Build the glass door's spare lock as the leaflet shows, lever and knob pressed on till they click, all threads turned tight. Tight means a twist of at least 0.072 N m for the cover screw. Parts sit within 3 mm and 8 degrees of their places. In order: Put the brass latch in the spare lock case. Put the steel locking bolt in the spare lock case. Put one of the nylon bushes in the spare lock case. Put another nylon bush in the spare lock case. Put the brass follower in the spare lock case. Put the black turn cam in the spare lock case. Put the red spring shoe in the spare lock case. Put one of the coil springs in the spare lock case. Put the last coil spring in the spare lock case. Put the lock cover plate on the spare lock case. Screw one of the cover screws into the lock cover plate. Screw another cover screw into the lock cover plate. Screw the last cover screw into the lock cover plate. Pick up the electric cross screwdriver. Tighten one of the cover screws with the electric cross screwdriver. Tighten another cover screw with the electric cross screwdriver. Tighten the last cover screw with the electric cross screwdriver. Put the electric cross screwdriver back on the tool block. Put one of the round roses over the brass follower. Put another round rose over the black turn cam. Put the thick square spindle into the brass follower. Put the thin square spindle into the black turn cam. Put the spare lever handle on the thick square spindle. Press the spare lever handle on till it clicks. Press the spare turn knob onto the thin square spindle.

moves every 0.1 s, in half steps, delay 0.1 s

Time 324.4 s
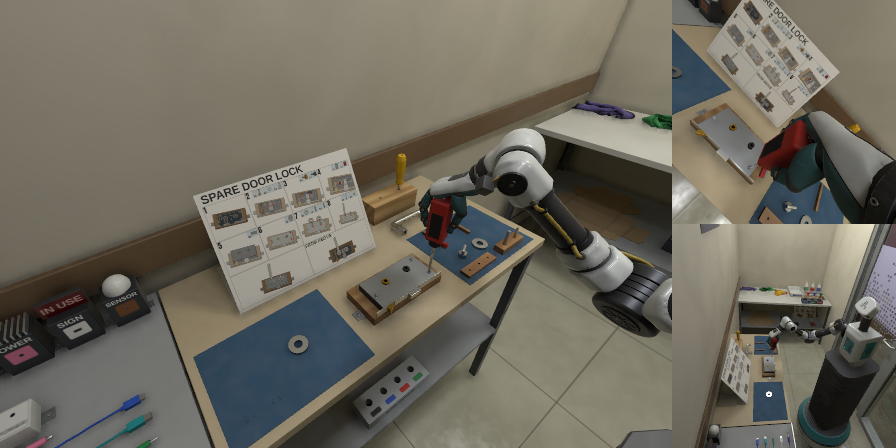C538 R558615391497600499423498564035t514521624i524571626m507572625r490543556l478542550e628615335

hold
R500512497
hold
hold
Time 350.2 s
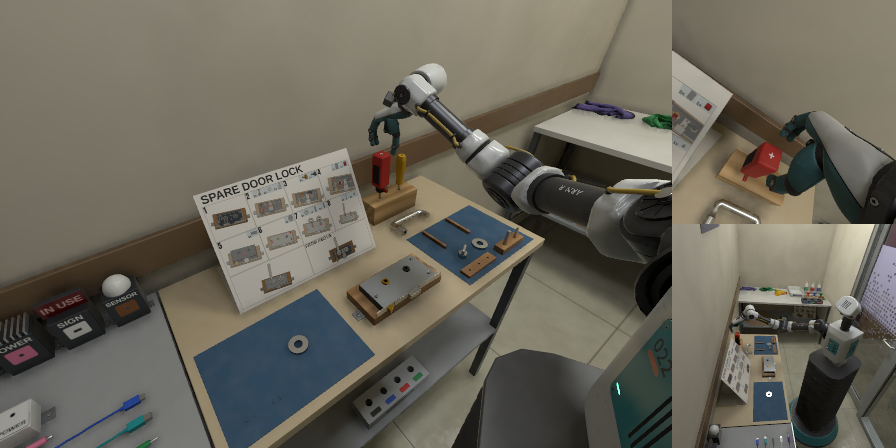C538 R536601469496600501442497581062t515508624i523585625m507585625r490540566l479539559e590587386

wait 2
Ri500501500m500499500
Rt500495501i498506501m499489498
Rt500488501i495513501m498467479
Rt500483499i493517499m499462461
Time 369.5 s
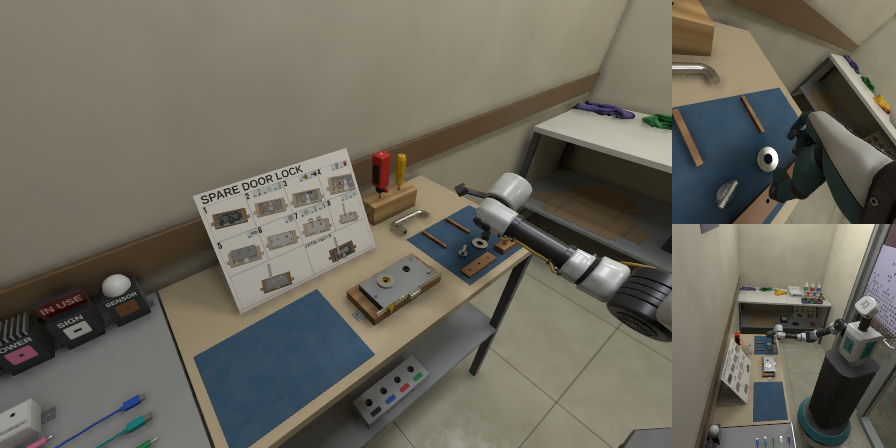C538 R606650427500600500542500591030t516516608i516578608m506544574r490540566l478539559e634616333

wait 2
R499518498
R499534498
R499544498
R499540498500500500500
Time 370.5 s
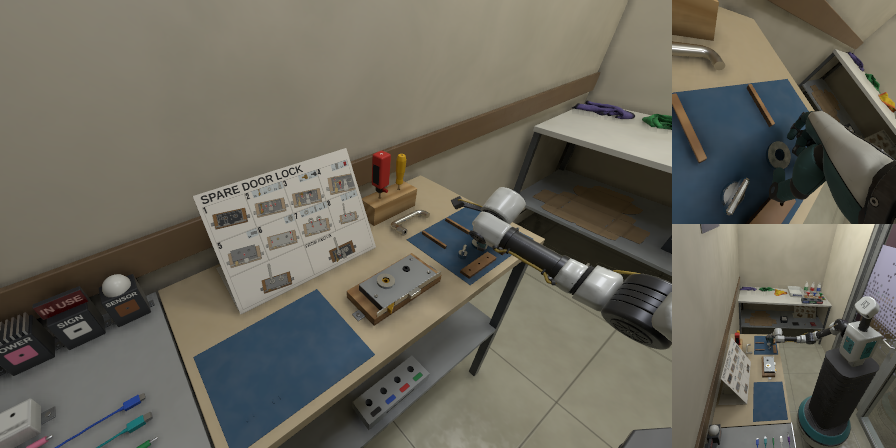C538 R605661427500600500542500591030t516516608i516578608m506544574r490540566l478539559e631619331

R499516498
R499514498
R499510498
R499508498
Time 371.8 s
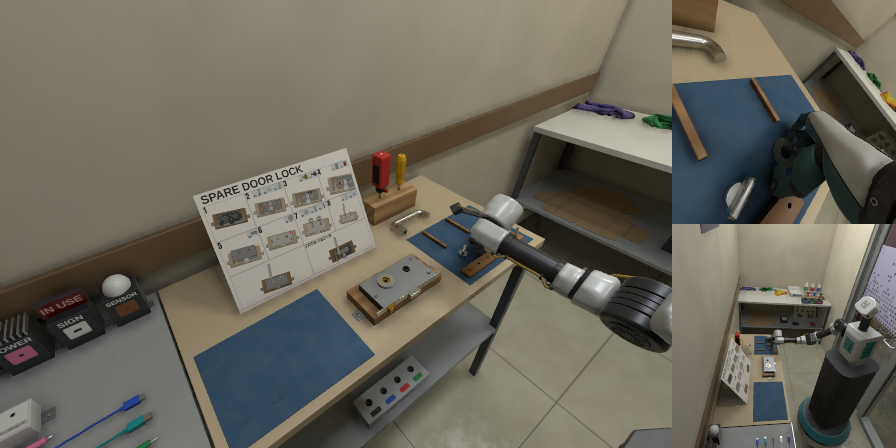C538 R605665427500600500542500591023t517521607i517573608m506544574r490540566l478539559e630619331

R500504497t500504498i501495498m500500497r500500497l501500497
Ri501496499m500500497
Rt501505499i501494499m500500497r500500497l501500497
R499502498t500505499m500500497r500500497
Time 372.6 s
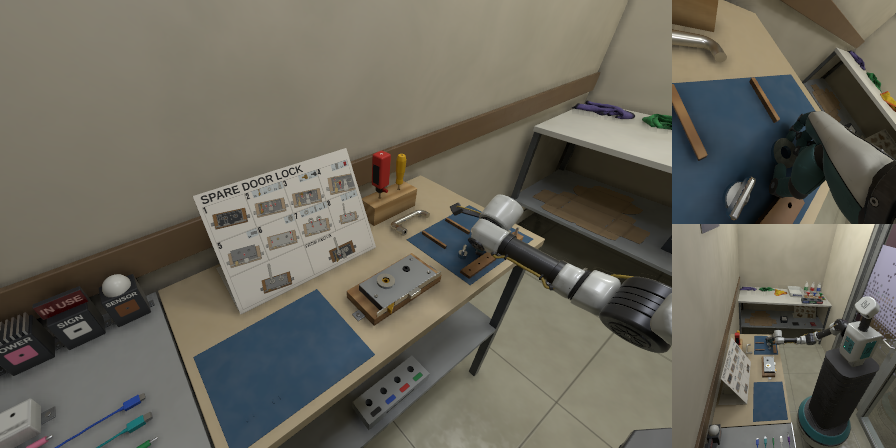C538 R606665427500600500542500591022t517521606i517572607m507544568r490540560l479540554e630619331

R499492498
R499482498m500500497l500501498
R499468498m500501498r500501498
R496444498
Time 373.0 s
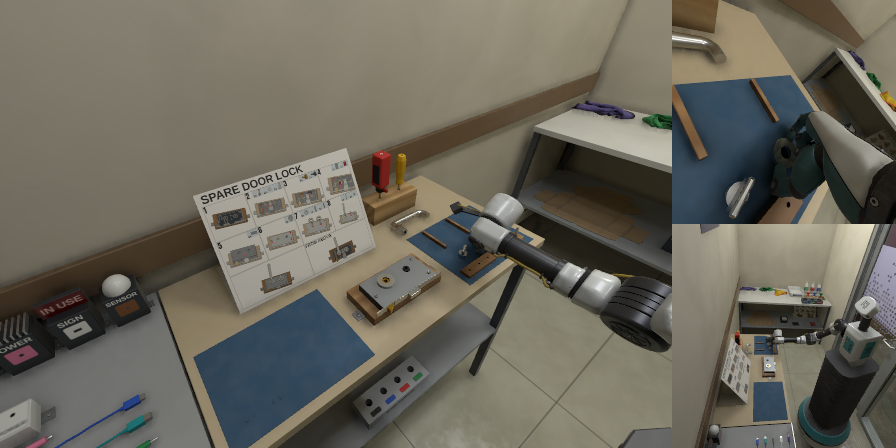C538 R605664427500600500542500591022t517521606i517572607m507544564r490541557l478541552e631619331

R492416496
R476414488500492500500r499502499l500501499
R454442474500476500500
R434474464500464500500
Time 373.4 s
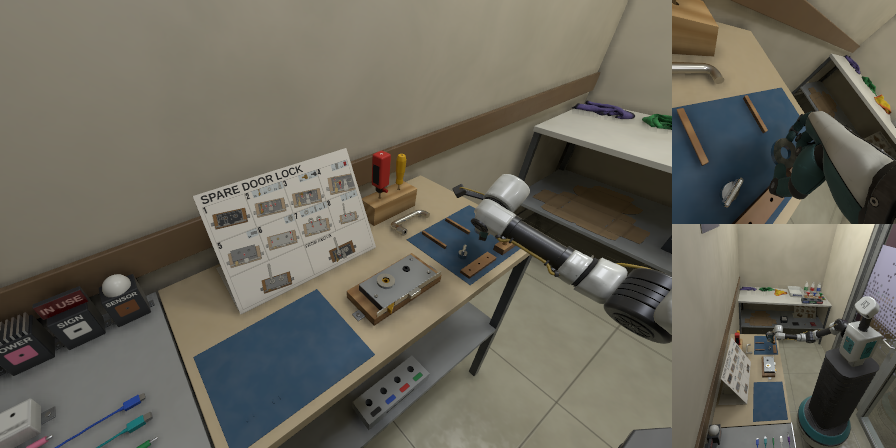C538 R603649426500600500540500592023t517521606i517572607m507545563r490542556l478541551e633617333

R425494458500460500500
R418500456500460500500
R415500455500460500500
R414500454498458501500
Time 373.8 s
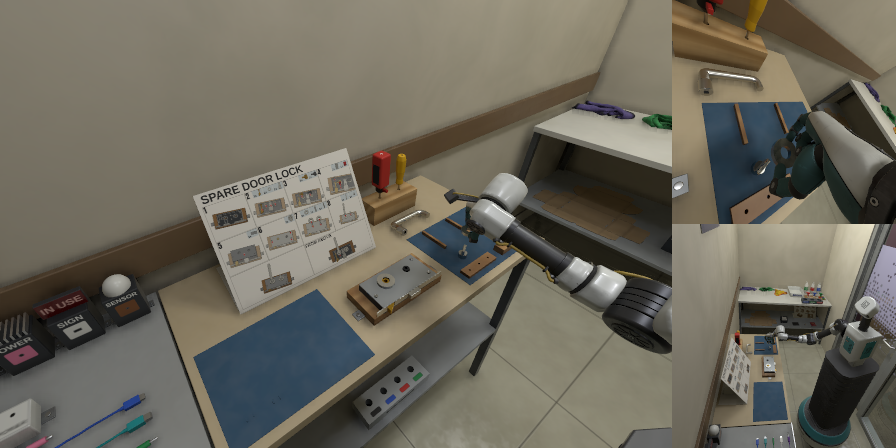C538 R589646418500600500515500599023t517521606i517572607m507545563r490543555l478542550e630620330

R415500455498460501500
R417502454500460500500
R418502456500460500500
R418500456500458500500
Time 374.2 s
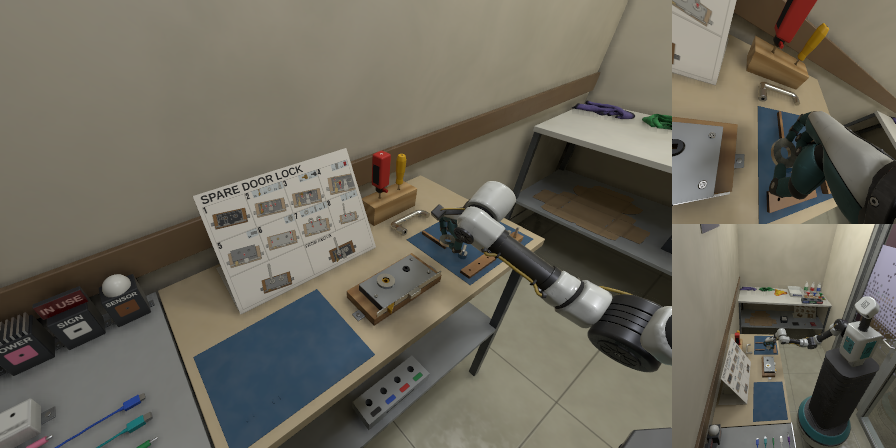C538 R572646409501600500486500599023t517521606i517572607m507545563r490543555l478542550e622625324

R415500455500458500500
R414502454500460500500
R415500455500460503500
R431506464500466503500
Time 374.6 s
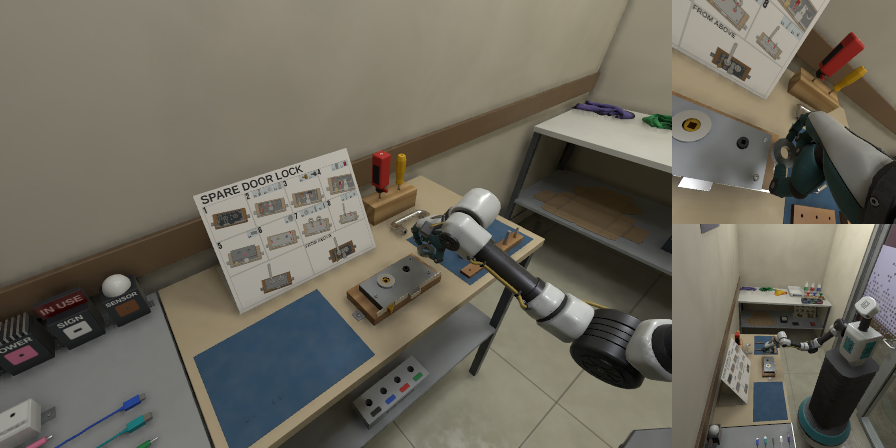C538 R555646399501600500458500591023t517521606i517572607m507545563r490543555l478542550e612627319

R454516474500476500500
R477524485500488500500
R491526492
R500520497
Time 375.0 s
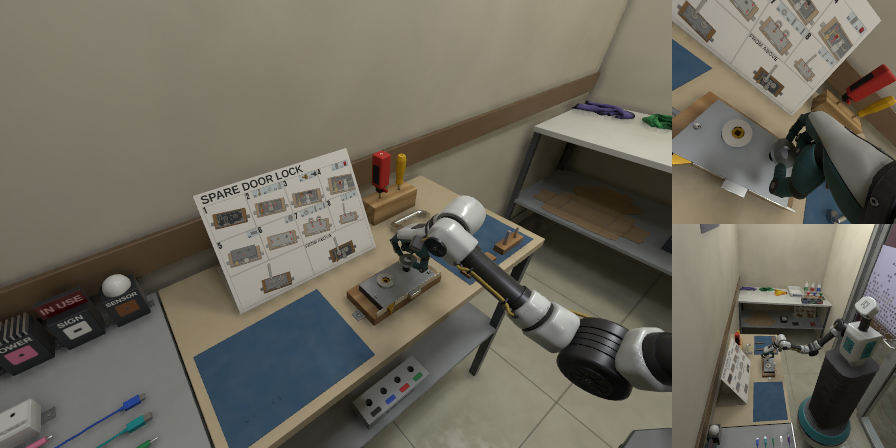C538 R544648394501600500442500582023t517521606i517572607m507545563r490543555l478542550e606628316

hold
hold
R499500498
hold
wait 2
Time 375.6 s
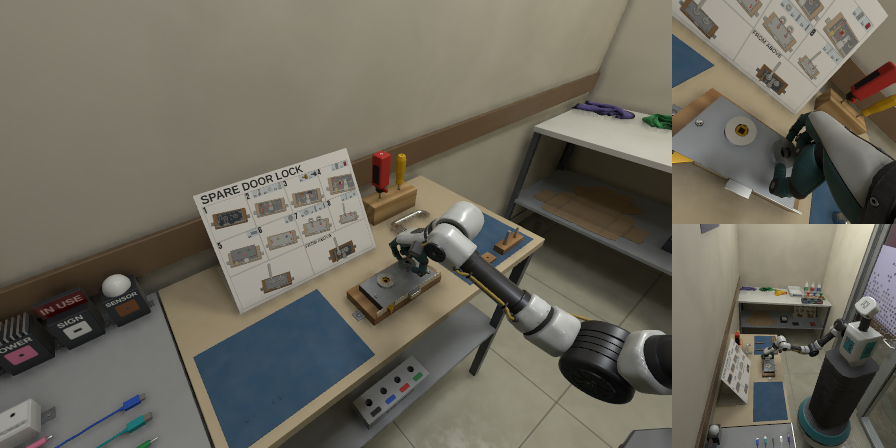C538 R544651394500600500442500582023t517521606i517572607m507545563r490543555l478542550e606628315

hold
R500502497
R500506497
R500510497502500499500
R500510497
R500510497
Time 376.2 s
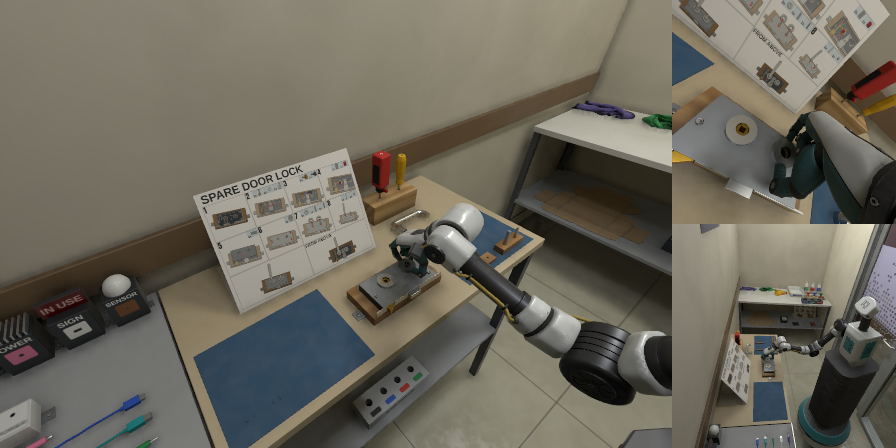C538 R545652394500600500442500582023t517521606i517572607m507545563r490543555l478542550e606628315

R499508498
R499508498
R499508498
R500506497
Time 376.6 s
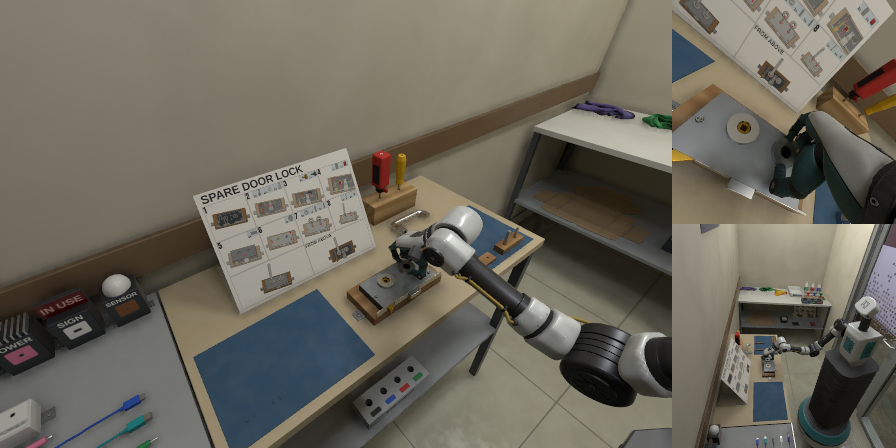C538 R544654394501600500442500582023t517521606i517572607m507545563r490543555l478542550e606629314

R500504497
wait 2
Rt500502499i500497499
Rt500501500i500499500
Rt500498500i500502500
Rt498496500i499504500
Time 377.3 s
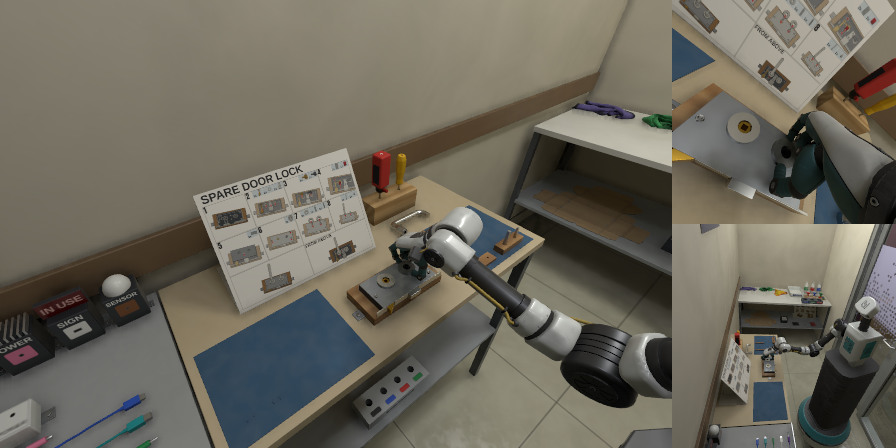C538 R544654394500600501442500582023t517521606i517573607m507545563r490543555l478542550e606629314

Rt498494501i499506500m500499503r500499502l500499501
Rt499495501i499506501m500499506r501496504l501498505
Rt500495501m500500506r500499505l500499504
Ri500501500m500500506r500499503l501498504
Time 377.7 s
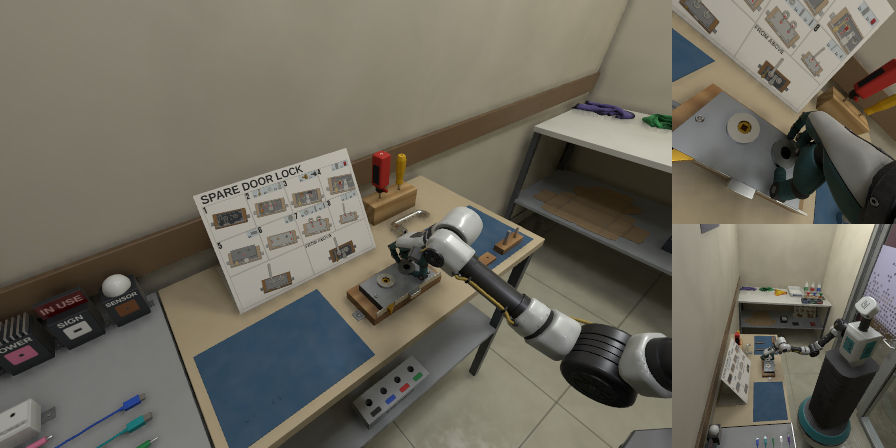C538 R544654394500600501442500582030t515516607i516579607m507544567r490541558l478540553e606629314

R500502497m500500505r500501505l501499504
R500496497t501497500i500499500m500499504l501499504
R499490498t501498500
R499486498t501500500r500500502
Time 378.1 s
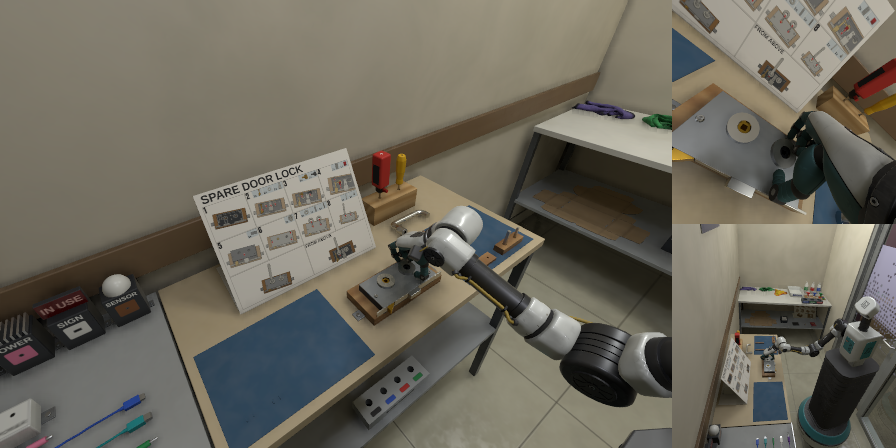C538 R545653393501600500442500582033t515513608i516579607m507543573r490541564l479539558e606629314

R499480498t500502499l500500501
R499476498r500499501
R499468498r500499501
R499460498
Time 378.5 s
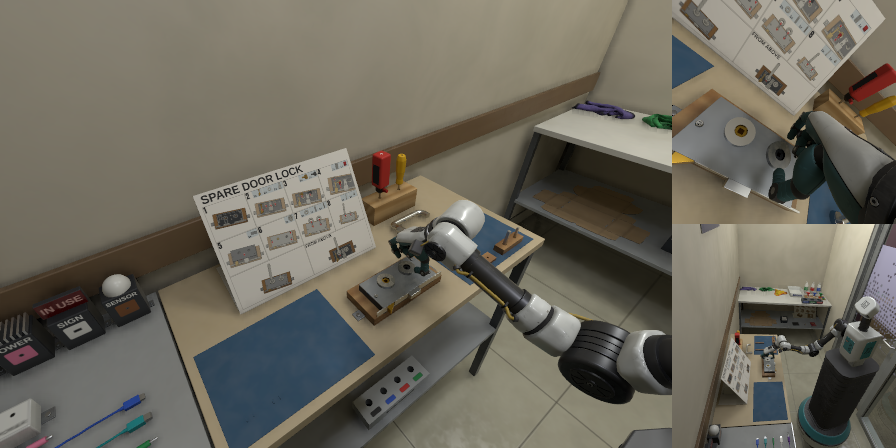C538 R544649394501600500442500582031t516515607i516579608m507543574r490541565l479539559e606628315

R499458498
R500468497
R500478497
hold
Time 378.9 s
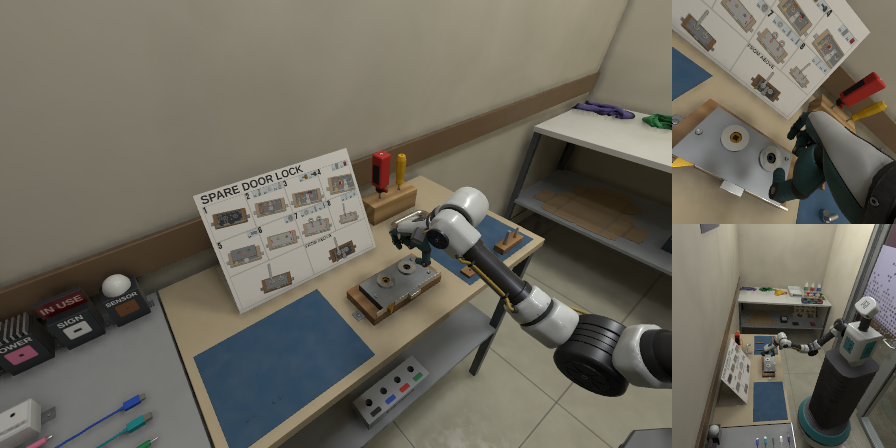C538 R544641393500600501442500582030t516515607i516579608m507543574r490540566l479539559e604626317

hold
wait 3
Rt501500501i500501502
Rt502496508i499506510
Rt501487515i498516516
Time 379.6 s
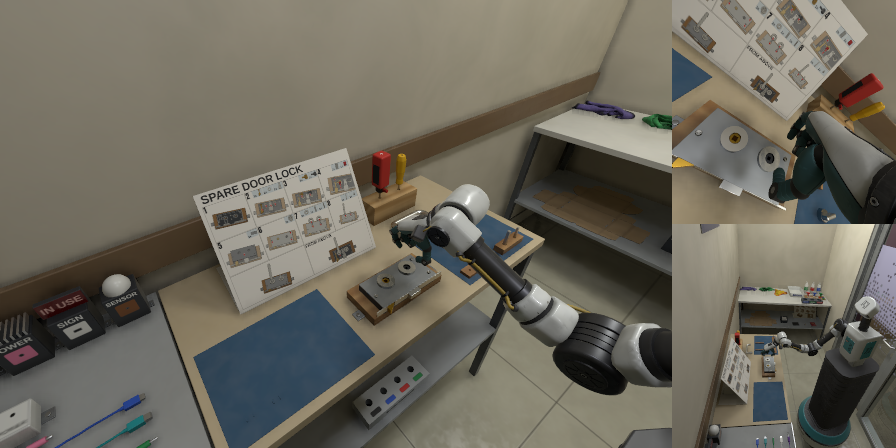C538 R544641393501600500442500582031t516515608i516579609m507543574r490540566l479539559e604626318

Rt500478514i499521513
Rt499477508i501516506
Rt501485502i502510500
Rt498493499i501504499
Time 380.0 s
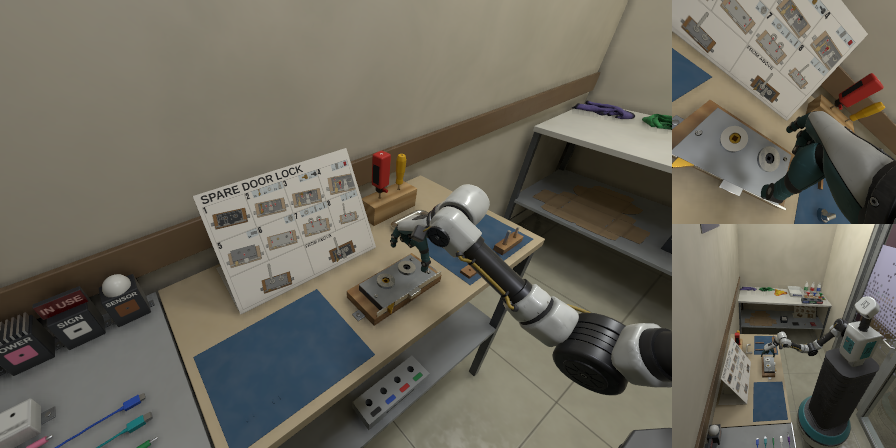C538 R544641393501600500442500582066t517491624i515603624m507543574r490540566l479539559e604626318

hold
Rt498500500i500501500
hold
R512500503500508500500t500512502i500485502
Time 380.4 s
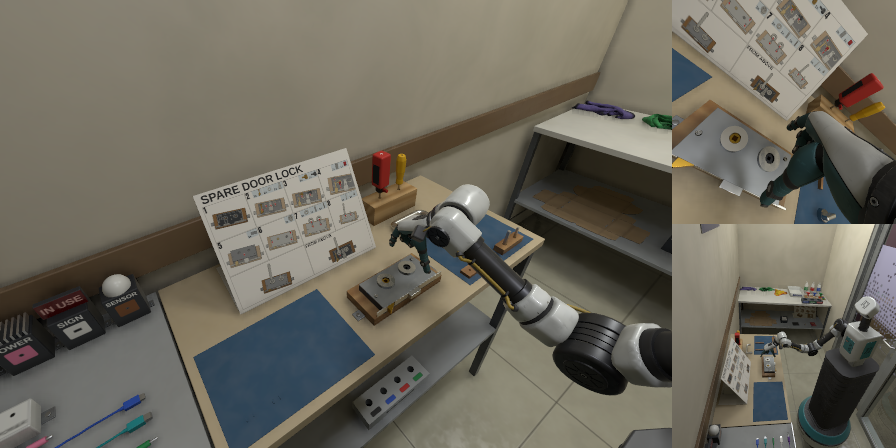C538 R544641393501600500442500582072t515488623i515606623m507543574r490540566l479539559e604626318

R553498518500532500500t500513501i500488502
R592496531500554500500t500512501i500487501
R612496537500564500500t500510500i500489500
R612496537500566500500t500512500i500489500
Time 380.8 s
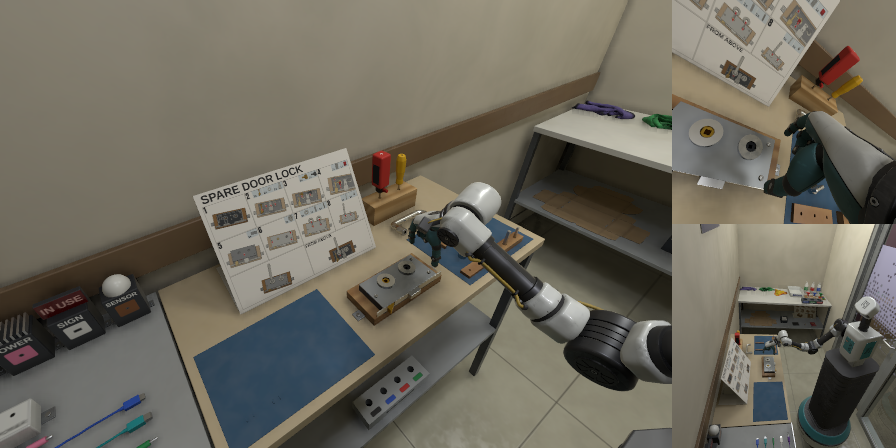C538 R557640398500600500465500594051t515501625i515591626m507543574r490540566l479539559e610627319

R610496538502566499500t500511500i500490500
R612494537502566499500t500510500i500489500
R610496536500566500500t500510500i500489500
R612494537500568500500t500509500i500488500
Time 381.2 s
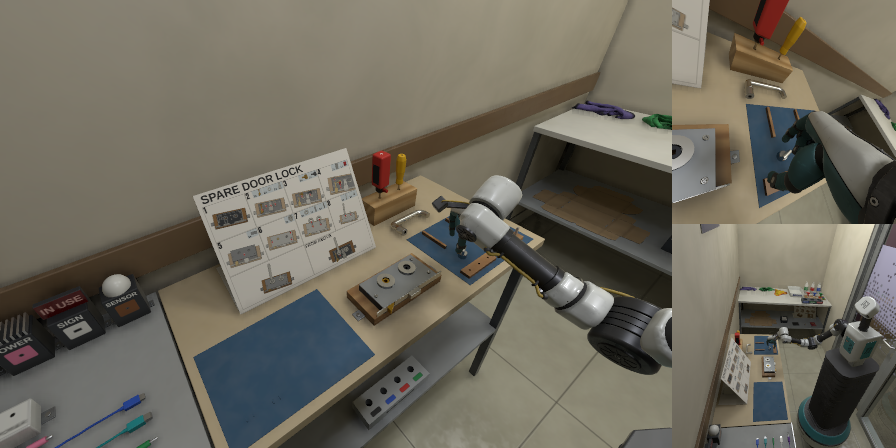C538 R580639407500600500511500599031t515514625i515577626m507543574r490540566l479539559e623625324

R610496538500566500500t500509500i500494500
R610496538500566500500t500510500i500494500
R612496537500566500500t500502499i500495499
R605496535502562499500t500501500i500497500
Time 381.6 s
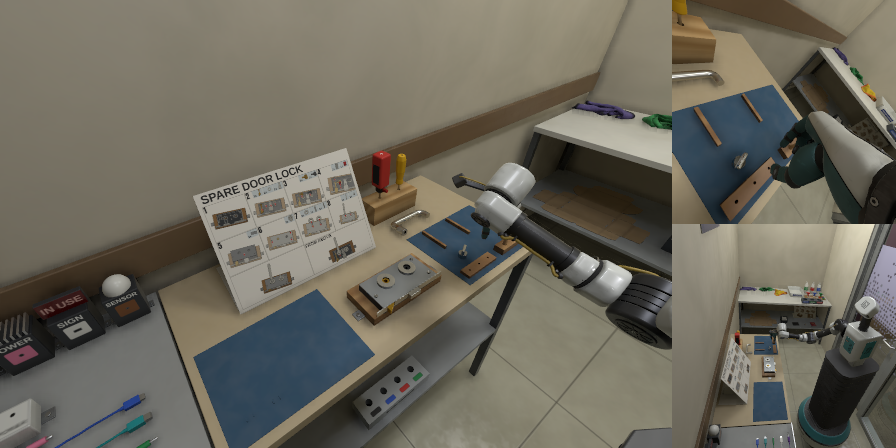C538 R602638415499600500555500584015t515526625i515567626m507543574r490540566l479539559e633618331

R583496529502550499500t500502499i500497499
R559496519499536498500t500501500i499500500
R538498512499524498500t500502499i500497499
R524500505500516500500t500500501i500501500
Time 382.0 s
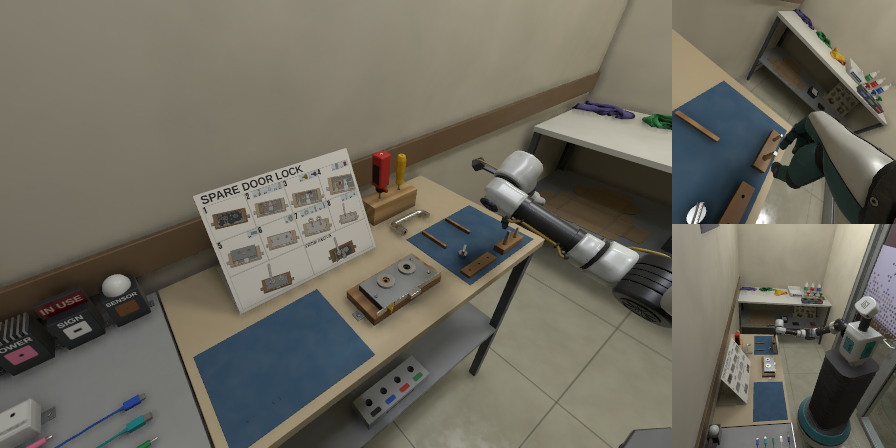C538 R618638421500600500579500562012t515527624i515564625m507543574r490540566l479539559e637612337

R511500502t500502500i500498500
Rt500506499i500495499m500500498r500500498l500500498
Rt500502500i499500500m500500501r499500500l501500500
Ri500502500r500500501
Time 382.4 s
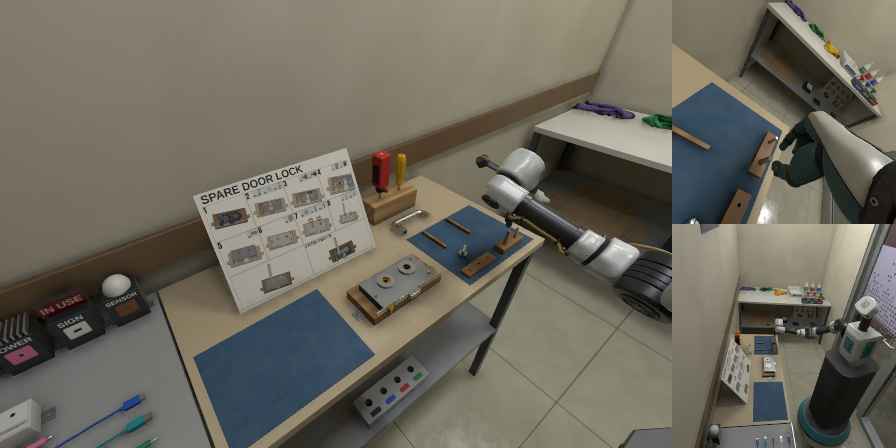C538 R620637422500600500582500557006t515531624i516561625m507543573r490540565l479539558e637611338

Rl500500501
hold
hold
R499520498
R500538497500500497500
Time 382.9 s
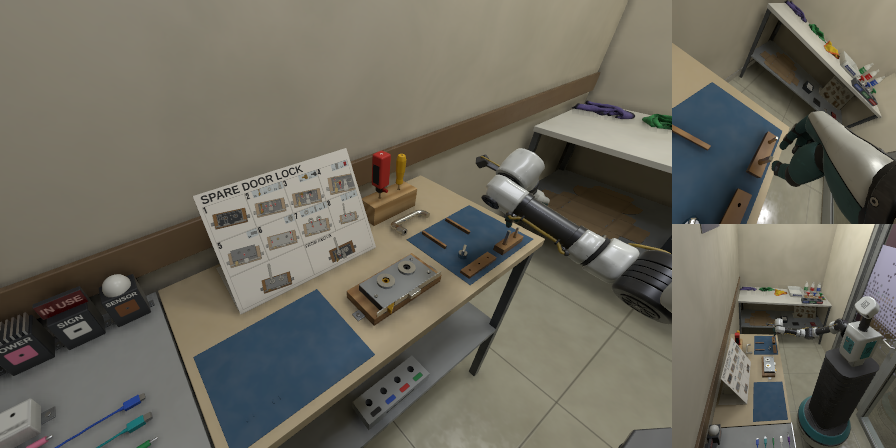C538 R620638422500600500582500558010t515529624i515564625m507543575r490540566l478539560e637611338

R500540497
R499530498
R499520498
R500516497
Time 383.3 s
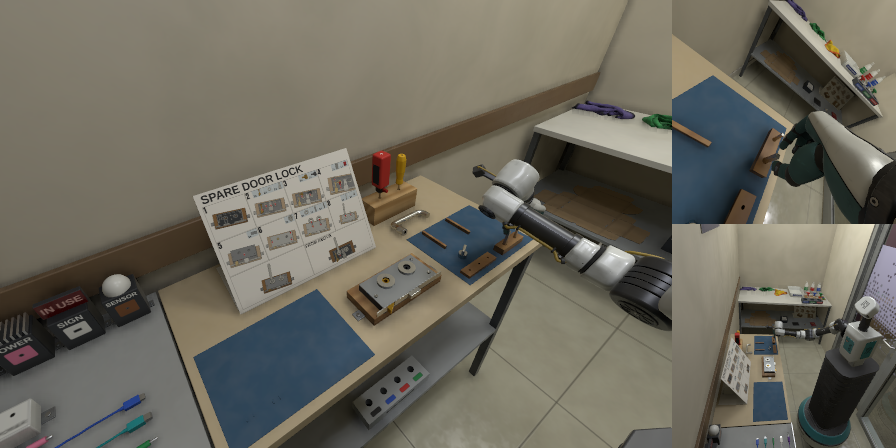C538 R620644422501600500582499558010t515529624i515564625m507543575r490540566l478539560e636613336

R502512499
R499508498
R499506498
R499502498
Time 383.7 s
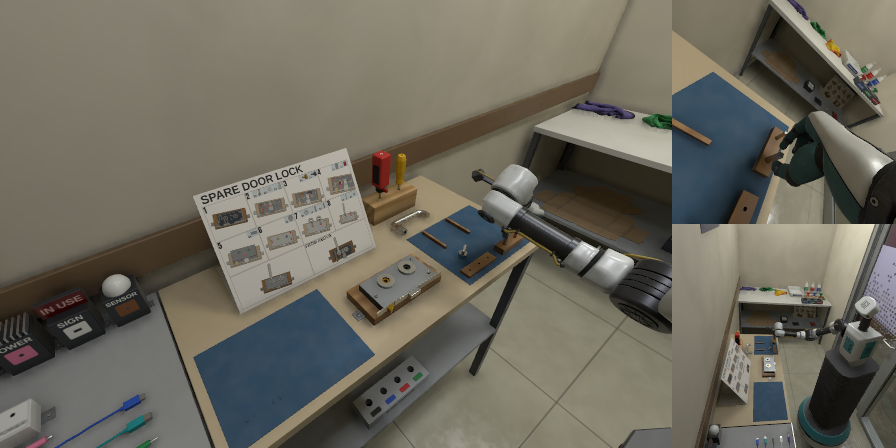C538 R621647422501600500582499558010t515529624i515564625m507543575r490540566l478539560e635614335

hold
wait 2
Rt500506500i500497501
hold
Rt500506500i500496500
